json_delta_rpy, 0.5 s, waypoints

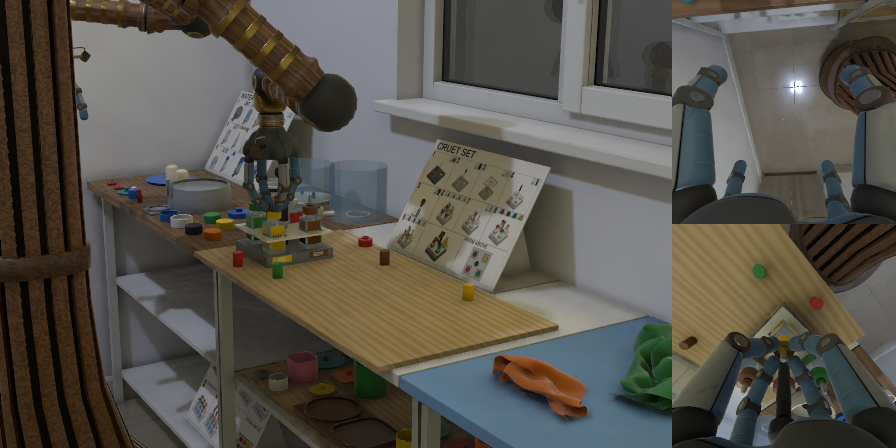R 453 -7 155, 1 0 -100, 1 100 0, 24, tips 0 -22 179, 23 1 180, 0 22 179, -21 0 179. L 111 655 309, 0 0 -100, 66 -75 0, 195, tips 0 110 179, 110 0 179, 0 -110 179, -110 0 179. Base. Camera -548 -2062 698, 48 84 -25, 87 -49 0

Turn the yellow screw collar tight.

{"right": {"position": {"x": 0.0, "y": -0.1, "z": -7.9}, "rotation": {"roll": 0.0, "pitch": 0.3, "yaw": 17.7}, "grip": 0.13, "thumb": {"thumb_x": 0.0, "thumb_y": 0.2, "thumb_z": -0.7}, "index": {"index_x": -0.1, "index_y": -1.1, "index_z": -0.1}, "middle": {"middle_x": -0.1, "middle_y": -0.2, "middle_z": 0.0}, "ring": {"ring_x": 0.1, "ring_y": 0.0, "ring_z": -0.2}}, "left": {"position": {"x": -0.2, "y": -0.7, "z": 0.3}, "rotation": {"roll": 0.0, "pitch": 0.0, "yaw": -0.7}}, "base": {"forward": 0.1, "left": -0.1, "turn_left": -0.1}}
